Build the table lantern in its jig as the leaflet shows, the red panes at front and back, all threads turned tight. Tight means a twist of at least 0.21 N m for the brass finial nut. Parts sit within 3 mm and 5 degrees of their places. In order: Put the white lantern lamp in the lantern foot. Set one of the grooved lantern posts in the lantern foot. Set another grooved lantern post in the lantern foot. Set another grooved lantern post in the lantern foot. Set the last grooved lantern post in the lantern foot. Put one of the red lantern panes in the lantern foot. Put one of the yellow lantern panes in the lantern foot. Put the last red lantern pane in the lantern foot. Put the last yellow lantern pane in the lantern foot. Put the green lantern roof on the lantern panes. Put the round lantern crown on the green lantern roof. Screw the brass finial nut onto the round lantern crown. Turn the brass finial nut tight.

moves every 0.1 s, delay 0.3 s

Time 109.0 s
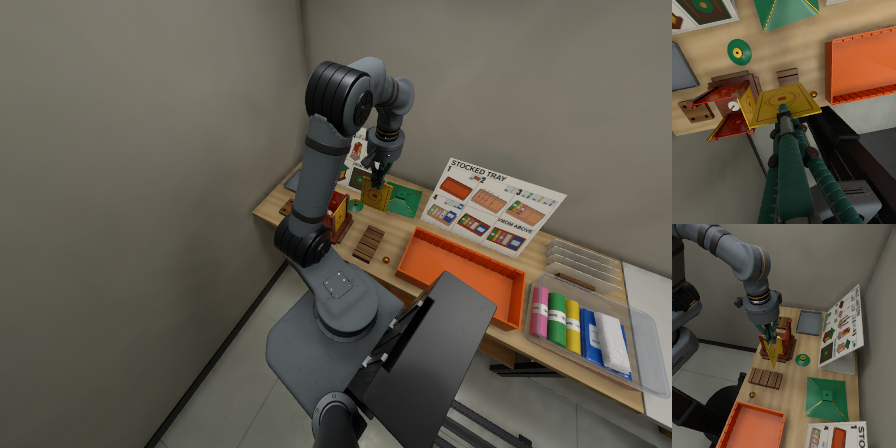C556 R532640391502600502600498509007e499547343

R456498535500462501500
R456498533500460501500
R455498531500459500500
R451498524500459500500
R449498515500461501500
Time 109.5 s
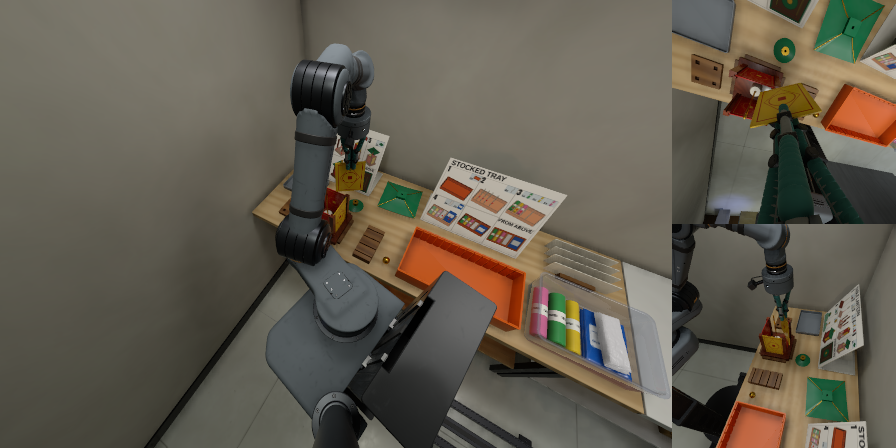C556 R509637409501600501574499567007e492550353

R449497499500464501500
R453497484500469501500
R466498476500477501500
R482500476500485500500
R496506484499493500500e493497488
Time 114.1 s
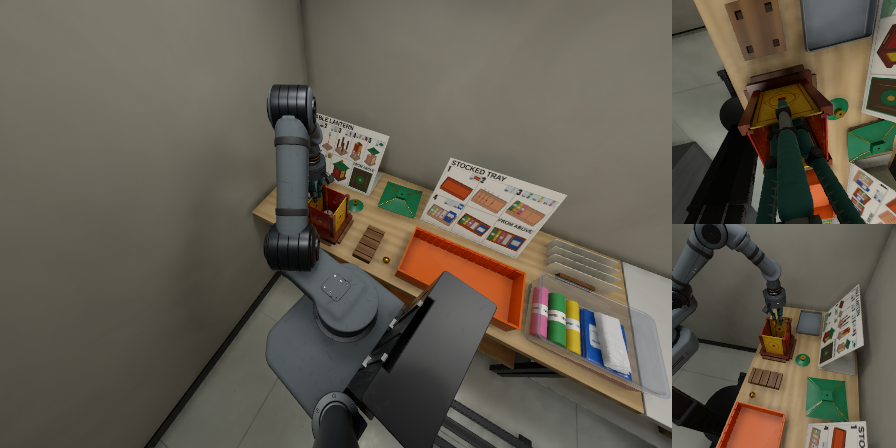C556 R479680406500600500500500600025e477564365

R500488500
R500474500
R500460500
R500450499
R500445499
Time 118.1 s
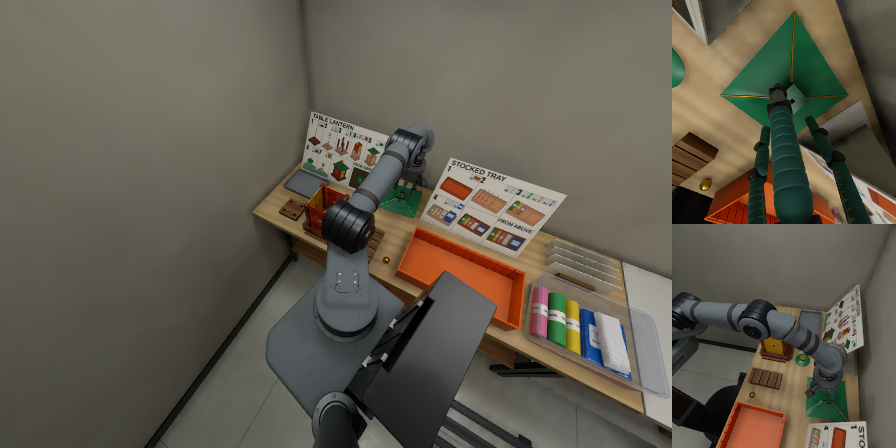C556 R579703430502600504541495591074e547605383

R500501500
hold
hold
hold
hold
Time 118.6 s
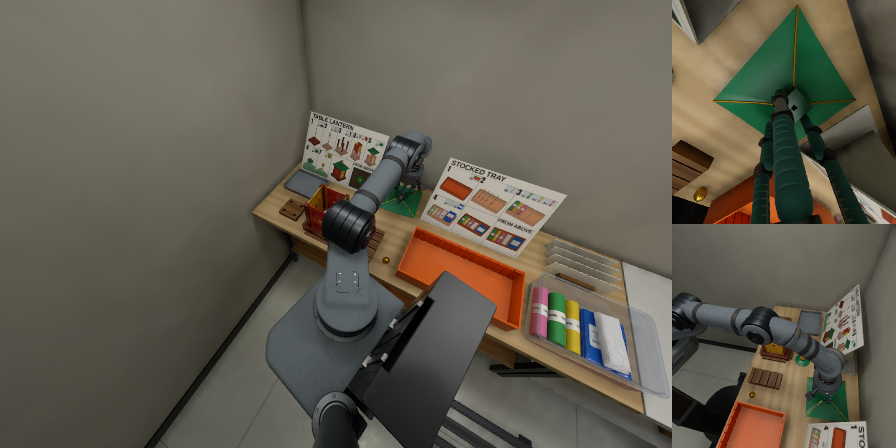C556 R580707430502600504541495591053e548607384

hold
hold
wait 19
R499489499
R496476497
R489463490
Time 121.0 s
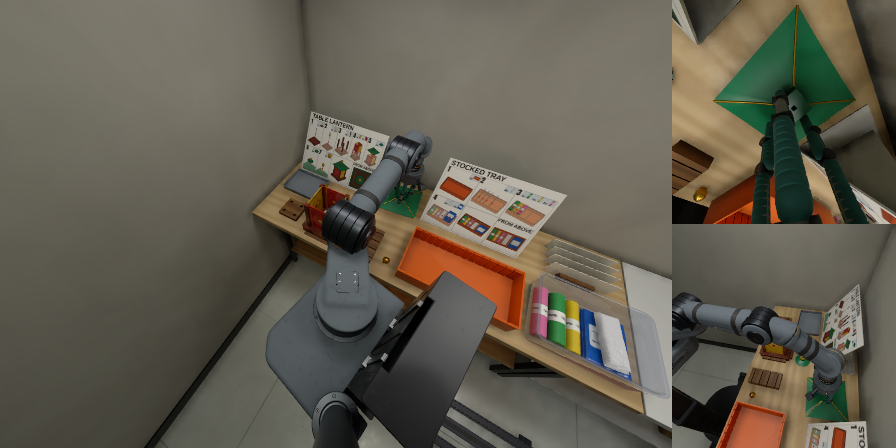C556 R580707430502600504541495591052e548607384

R481458481
R474456477500501499500
R470457477
R468458479499501500500
R467459481498502501500
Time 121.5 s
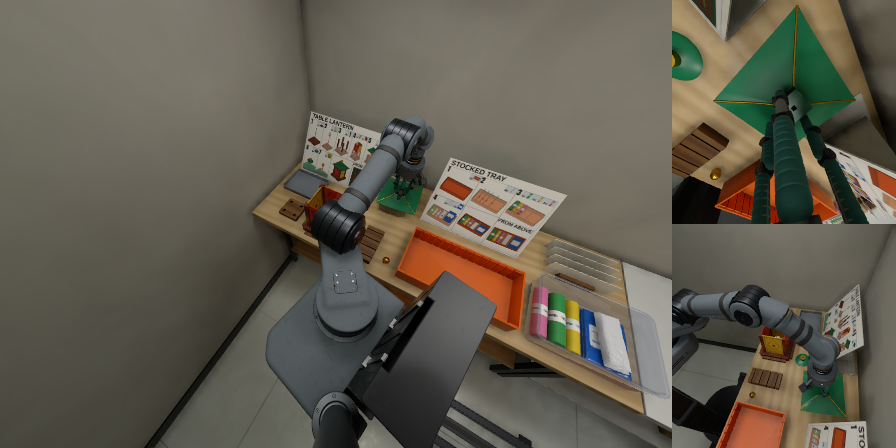C556 R572690423503600506542494591052e539587378

R464460485498502501500
R462461489499502501500
R459463492499502500500
R457464495499502500500
R455465498
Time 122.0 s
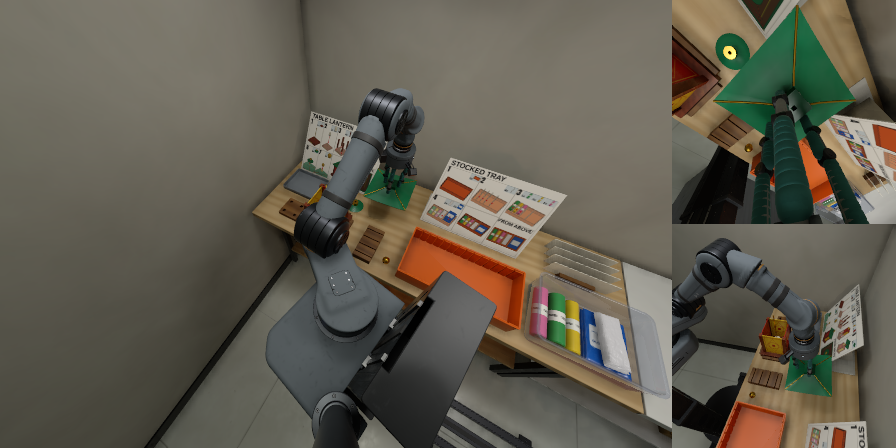C556 R554668414503600505544494589052e522566367

R454466501500502501500
R454468503
R453469504500502501500
R454471504
R457474504500501500500
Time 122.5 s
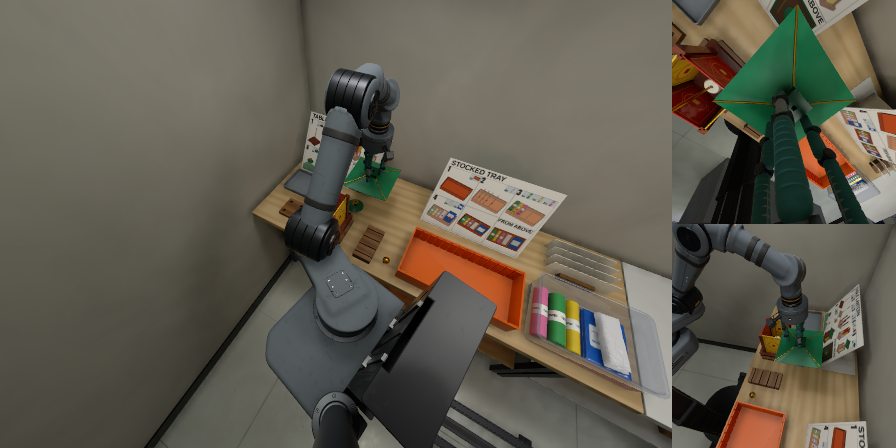C556 R530650413503600505547495588052e505555360

R467481503
R478488503
R490495502
hold
R500499500
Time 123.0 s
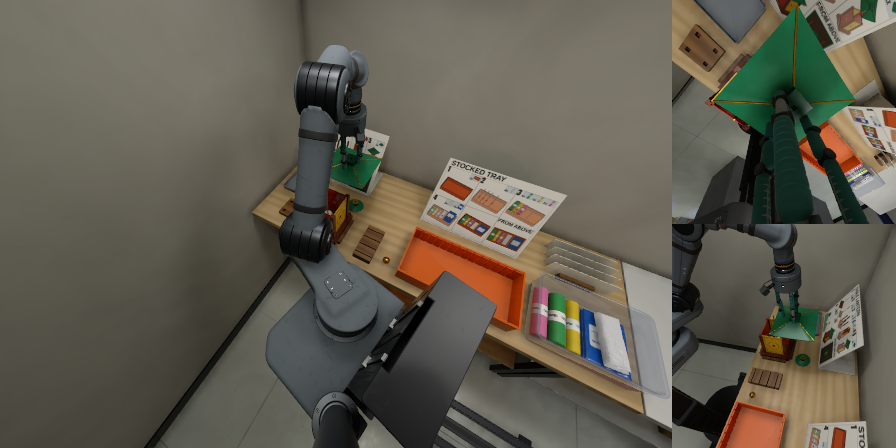C556 R510638415503600504549495587052e494551356

hold
hold
hold
hold
hold
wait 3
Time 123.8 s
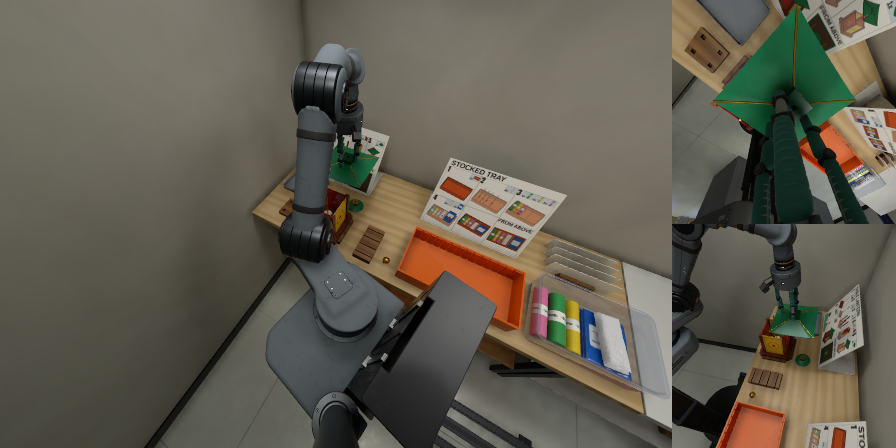C556 R510638415503600504549495587052e493551356

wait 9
R492499492e492500493
R483499484
R474499475
R470499470
R470499470499501499500
R473499473
R479500480
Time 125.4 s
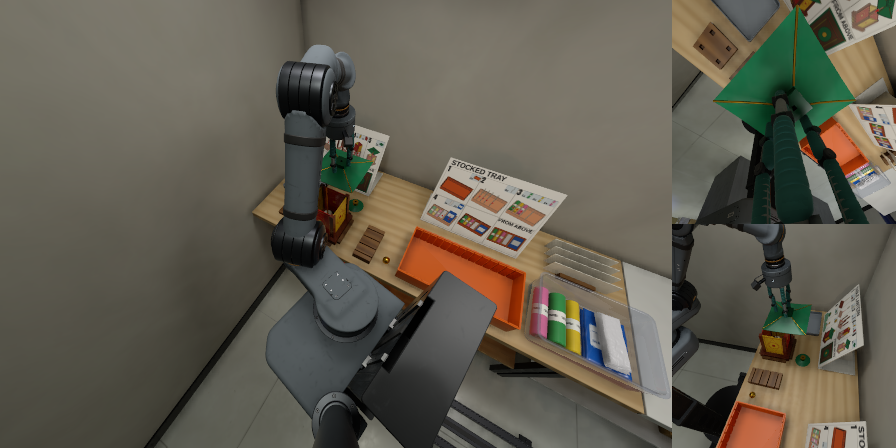C556 R500638406503600505549494587052e486548346

R486500486
R491502491
R494504494
R497506496
R499506499
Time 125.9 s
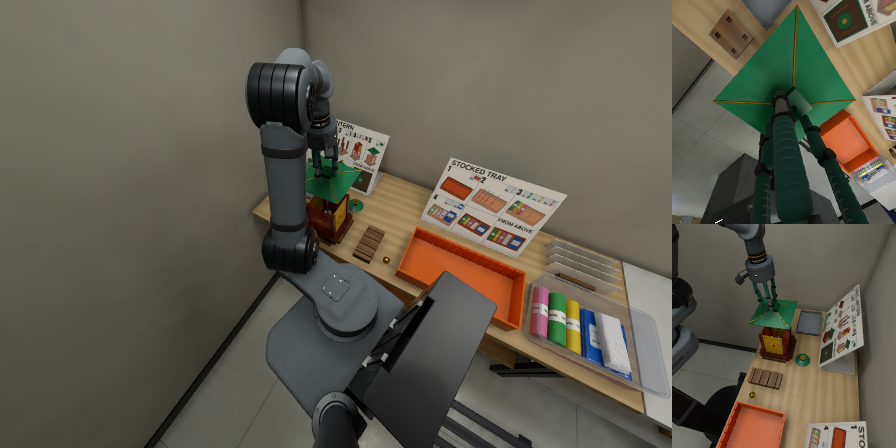C556 R490638396504600504550494587052e479545337

R500507500
R500508500
R500507500
R500506500
hold
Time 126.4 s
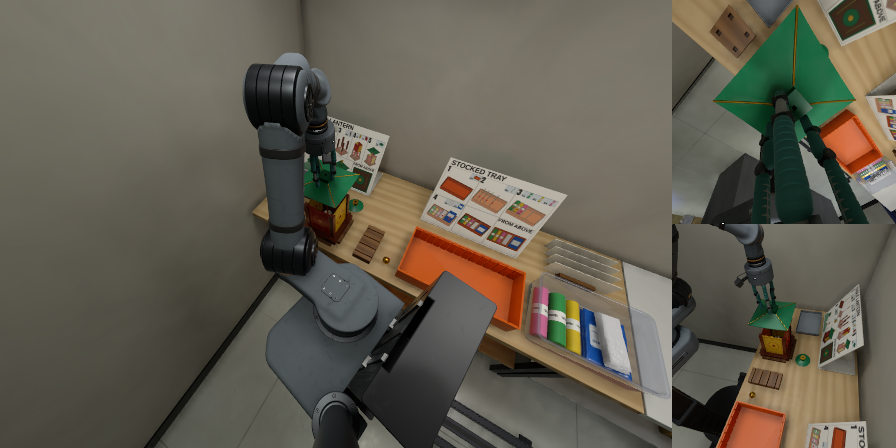C556 R489642395504600504550495587052e478545338

R500501500
hold
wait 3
R500511499
R500523500
R500532500
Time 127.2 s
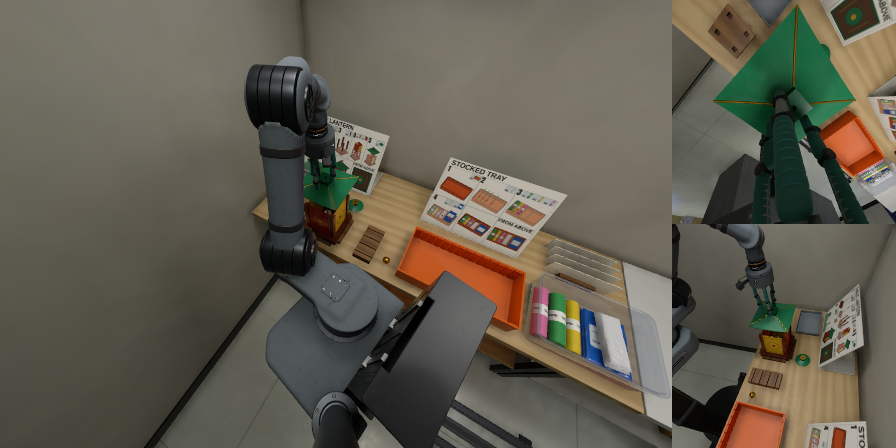C556 R489644395504600504550495587052e478546339

R500534500
R500528500
R500520500
R500514500
R500511499
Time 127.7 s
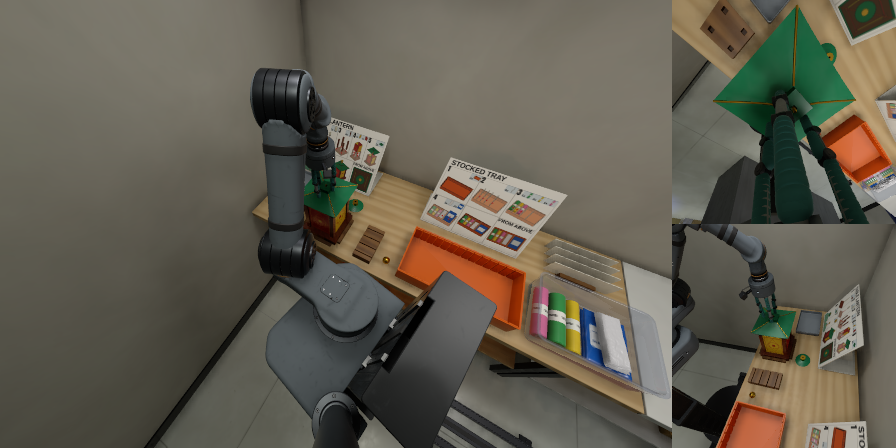C556 R489659395503600504550495587052e479550346

R500506500
hold
hold
hold
hold
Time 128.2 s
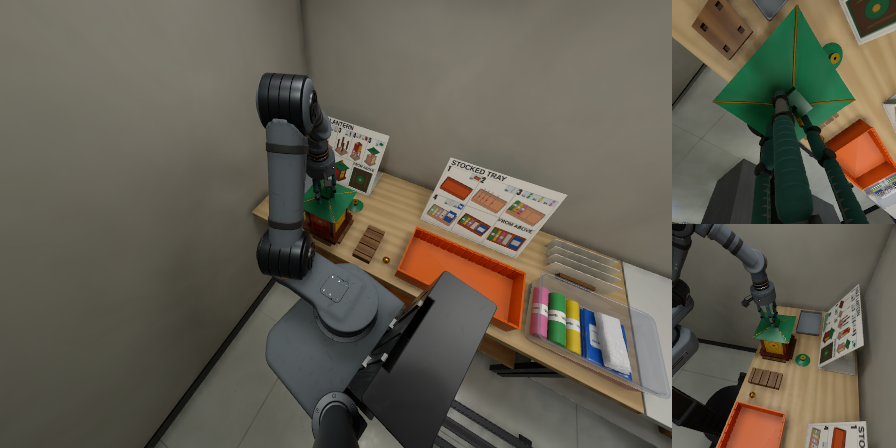C556 R489665395504600505550494587052e479552348

hold
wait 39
R500502500499500500518
hold
hold
hold
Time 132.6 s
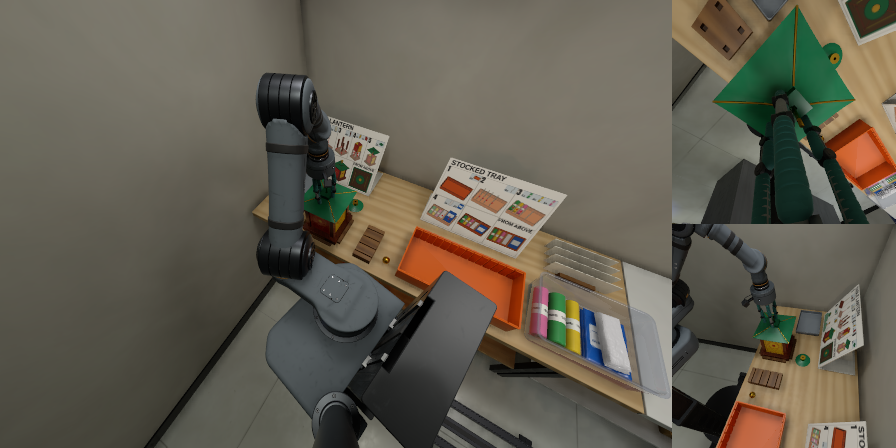C556 R489665395504600504549494587053e479552348

hold
hold
R500494500
R500483500
R501470500
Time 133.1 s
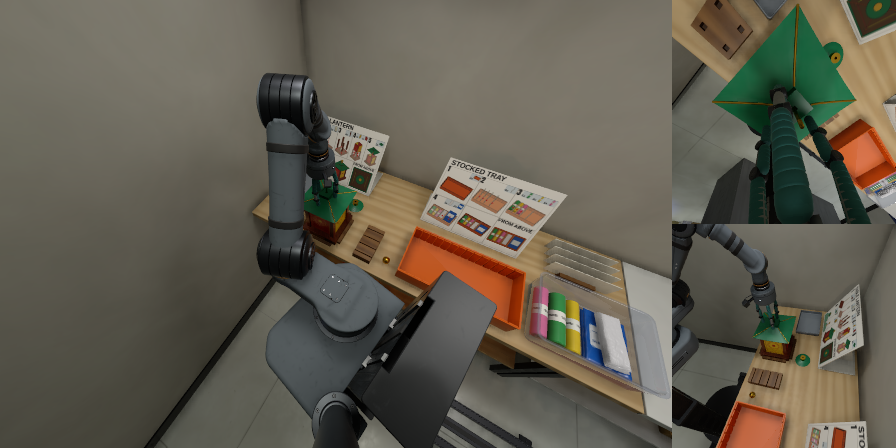C556 R489665395504600504550495587070e479552348

R502458502
R509457508500508501476
R520468518500524502500
R531484528500536502500
R537501534500541503500
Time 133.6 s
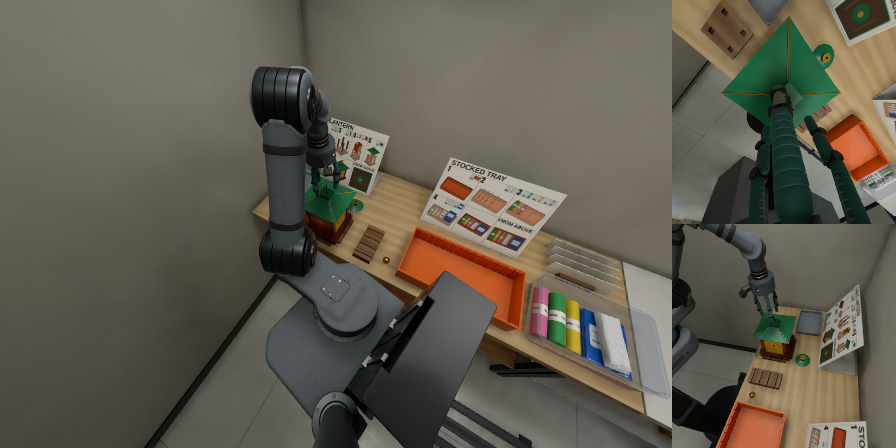C556 R490648397504600505553494584069e480547342

R540512536500544503500
R540515536500544502500
R540517536501544502500
R539519536501544502500
R535526531501544502500e525535530
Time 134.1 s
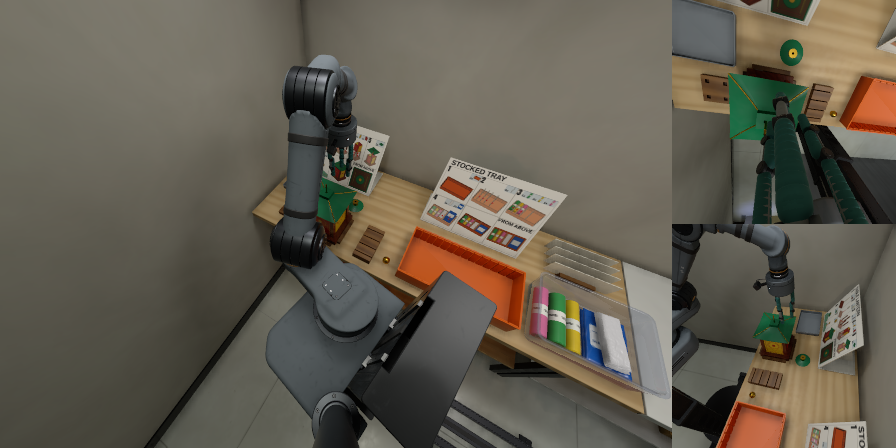C556 R509648413502600501597497525046e492555358

R526538523501544501500e518536525
R515548514501544501500e512534518
R506553505501544501500e505534511
R501555500501540500500e500532507
R499553497501532500500e499531504
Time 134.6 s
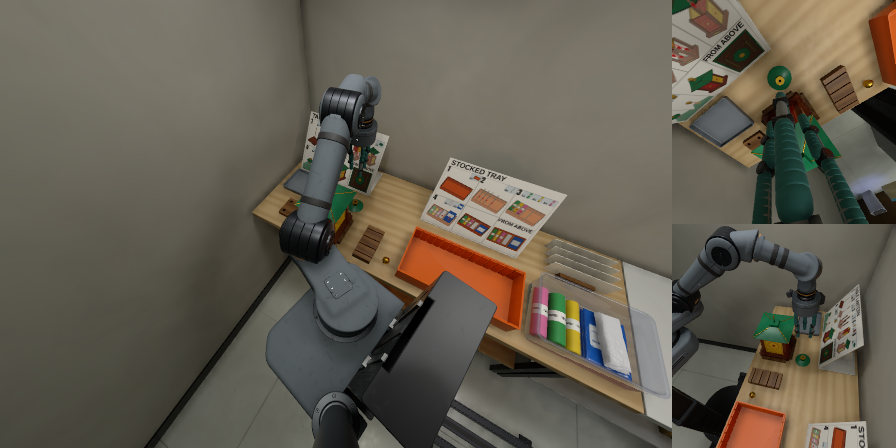C556 R525665427500600499584500446046e505573375

R497551497501522500500e499528504
R498549497e500530506
R498544498
R499533498
R499521499
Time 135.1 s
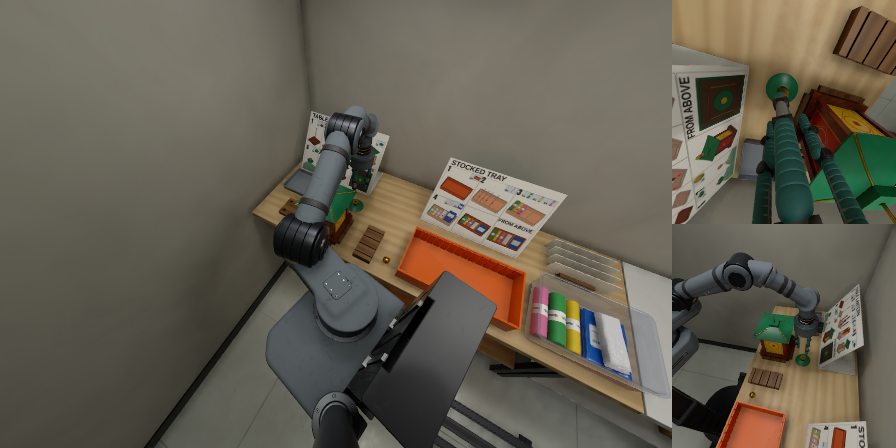C556 R525692426499600499548500412046e505590379

R500509500
hold
hold
R500510499500501500500
R500520499
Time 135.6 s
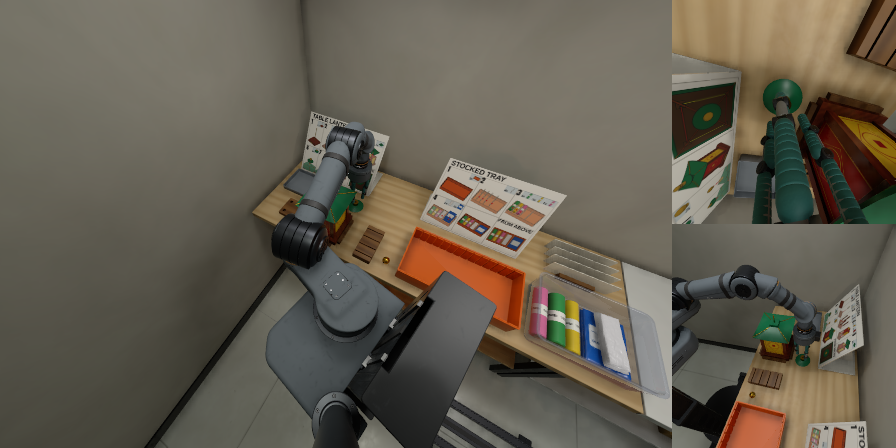C556 R524703426500600500548500412046e506597380

R500523500
R500519500500500500472
R500511500
R500504500
hold
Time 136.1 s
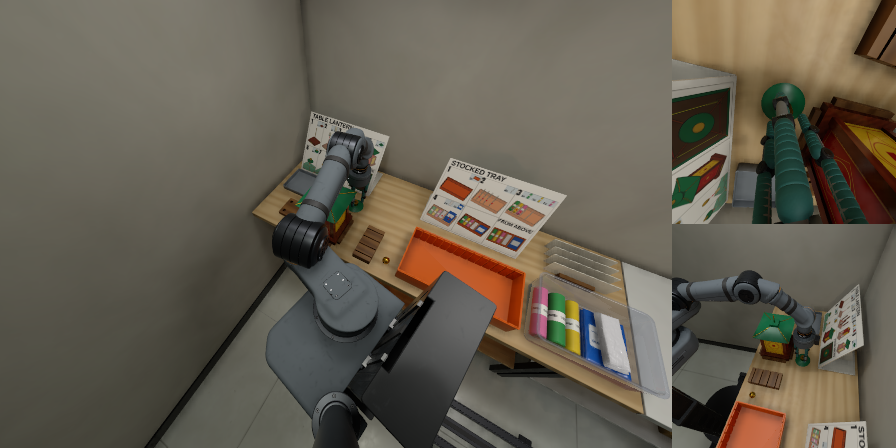C556 R524711426500600499547500412045e506603381

hold
hold
R500488500
R501474501
R502460502500500500490
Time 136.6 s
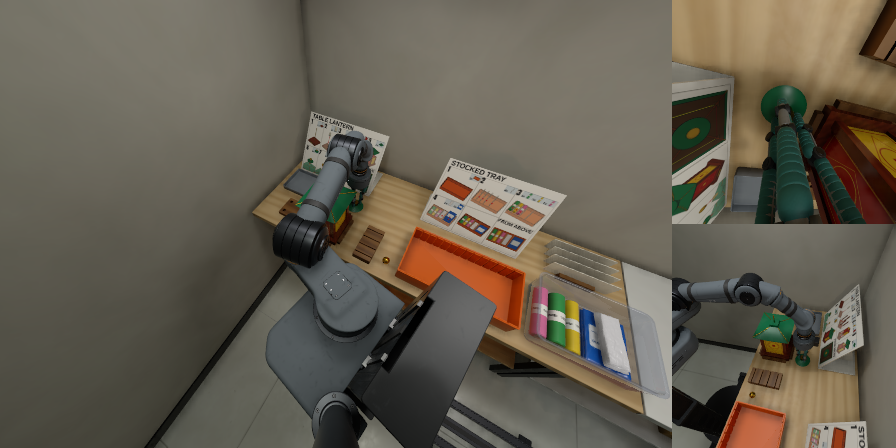C556 R524712426500600500547500412026e506604382

R501451502
R501446503
R501445502
R501445502
R501445501
